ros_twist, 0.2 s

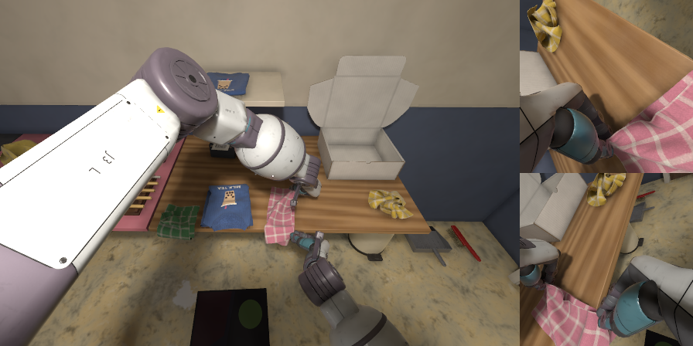R 597 -124 803, 71 54 -45, 30 -82 -50, 0, tips 21 52 154, 30 64 155, 6 58 154. L 806 -141 815, 58 42 -69, -12 89 44, 0, tips 19 -50 154, 30 -63 155, 6 -62 155. Base. Head 0 43. Camera 165 0 1504, 73 0 -68, 0 -100 0

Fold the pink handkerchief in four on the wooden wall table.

right_twist: {linear: {x: 0.005, y: -0.005, z: 0.001}, angular: {x: 0.04, y: 0.00, z: 0.00}}
right_gripper: {position: 0.001}
right_thumb: {thumb_x: 0.000, thumb_y: 0.000, thumb_z: 0.000}
right_index: {index_x: 0.000, index_y: 0.000, index_z: 0.000}
right_middle: {middle_x: 0.000, middle_y: 0.000, middle_z: 0.000}
left_twist: {linear: {x: 0.030, y: -0.005, z: 0.000}, angular: {x: 0.00, y: 0.00, z: 0.00}}
left_gripper: {position: 0.000}
left_thumb: {thumb_x: 0.000, thumb_y: 0.000, thumb_z: 0.000}
left_index: {index_x: 0.000, index_y: 0.000, index_z: 0.000}
left_middle: {middle_x: 0.000, middle_y: 0.000, middle_z: 0.000}
cmd_vel: {linear: {x: 0.000, y: 0.000}, angular: {z: 0.00}}
head: {pan: 0.00, tilt: 0.00}
